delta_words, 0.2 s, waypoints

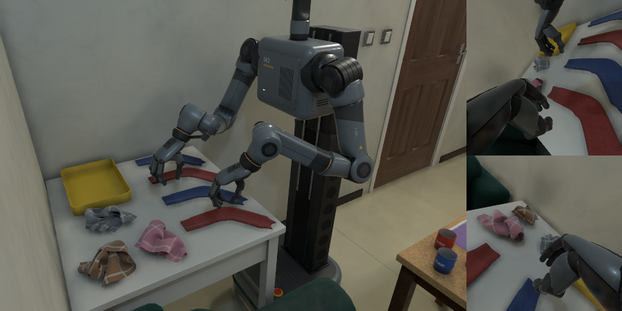R -209 581 969, -1 100 0, -80 -1 -59, 36, tips 17 20 124, 26 72 125, 6 74 124, -15 74 121. L -12 581 845, 0 100 -1, 100 0 2, 20, tips 18 -32 121, 25 -65 123, 6 -71 123, -15 -74 121. Base. Camera 1477, 0 46 89, 100 0 0

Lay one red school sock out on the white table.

R right 20 down 20 near 31 ccw 1 open 1t500500500i500501500m500500500r500500500 L right 19 down 21 away 6 cw 7 open 18t499513502i500492502m500498501r500500500 B500500500
